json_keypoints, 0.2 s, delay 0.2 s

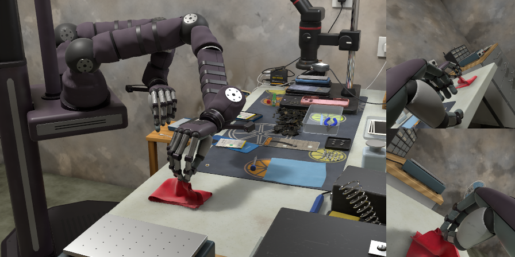R 190 -776 62, -48 -34 -81, -66 -47 59, 0, tips 14 38 140, 21 44 141, 3 46 142, -13 42 136, -28 45 121. L 225 -434 75, -17 -65 -74, 9 74 -67, 30, tips 15 -20 140, 21 -65 141, 4 -65 141, -13 -65 136, -27 -68 121. Camera -153 -1778 564, 32 88 -34, 94 -35 -3
{"right": {"points": [248.0, -735.0, 159.0, 197.1, -770.9, 56.0, 183.8, -780.2, 67.7], "thumb": [14.2, 38.2, 139.9], "index": [21.2, 44.4, 140.9], "middle": [3.4, 46.3, 141.9], "ring": [-13.0, 42.2, 135.5], "little": [-27.6, 45.0, 120.9]}, "left": {"points": [245.1, -355.9, 163.4, 227.1, -415.7, 58.0, 222.8, -452.4, 91.2], "thumb": [14.5, -19.9, 139.7], "index": [21.3, -64.5, 140.6], "middle": [3.7, -64.6, 140.7], "ring": [-12.6, -64.9, 136.1], "little": [-27.3, -67.7, 120.6]}}

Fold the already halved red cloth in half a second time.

{"right": {"points": [237.4, -743.2, 160.2, 186.5, -779.1, 57.1, 173.2, -788.4, 68.9], "thumb": [16.8, 58.7, 132.0], "index": [19.3, 33.3, 135.6], "middle": [4.8, 38.2, 137.3], "ring": [-12.9, 42.5, 135.9], "little": [-27.6, 45.2, 120.6]}, "left": {"points": [245.0, -356.0, 163.4, 227.1, -415.8, 57.9, 222.8, -452.5, 91.1], "thumb": [14.7, -20.5, 139.7], "index": [21.3, -64.6, 140.6], "middle": [3.8, -64.6, 140.7], "ring": [-12.6, -65.0, 136.1], "little": [-27.3, -67.9, 120.6]}}
